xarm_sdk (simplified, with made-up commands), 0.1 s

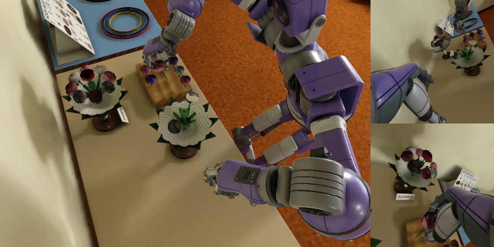R 515 -120 275, -12 -8 -99, 89 -44 -7, 39, tips 15 19 124, 24 71 125, 6 74 125, -11 43 56. L 395 436 423, 0 0 -100, -77 64 0, 80, tips 15 1 125, 24 -94 125, 6 -94 125, -10 -40 66. Base. Camera 531 625 984, -9 -55 -83, -99 15 0
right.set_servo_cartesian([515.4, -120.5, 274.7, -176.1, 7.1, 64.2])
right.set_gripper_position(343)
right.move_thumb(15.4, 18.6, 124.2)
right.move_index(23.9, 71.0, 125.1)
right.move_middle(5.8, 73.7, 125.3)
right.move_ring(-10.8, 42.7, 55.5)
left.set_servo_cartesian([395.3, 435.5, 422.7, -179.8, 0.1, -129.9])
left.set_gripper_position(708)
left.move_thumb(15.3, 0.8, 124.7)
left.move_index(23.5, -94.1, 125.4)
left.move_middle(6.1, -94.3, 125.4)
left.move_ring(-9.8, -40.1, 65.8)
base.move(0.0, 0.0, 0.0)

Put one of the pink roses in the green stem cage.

right.set_servo_cartesian([522.8, -85.1, 291.9, -171.3, 6.6, 72.8])
right.set_gripper_position(211)
right.move_thumb(16.3, 39.6, 119.4)
right.move_index(22.7, 61.0, 122.8)
right.move_middle(5.5, 62.9, 121.8)
right.move_ring(-10.8, 42.8, 55.4)
left.set_servo_cartesian([395.4, 435.7, 422.5, -179.8, 0.1, -130.0])
left.move_thumb(15.3, 0.4, 124.6)
left.move_index(23.3, -93.5, 125.6)
left.move_middle(6.1, -94.5, 125.4)
left.move_ring(-9.8, -40.1, 65.9)
base.move(-0.1, -0.2, 0.0)
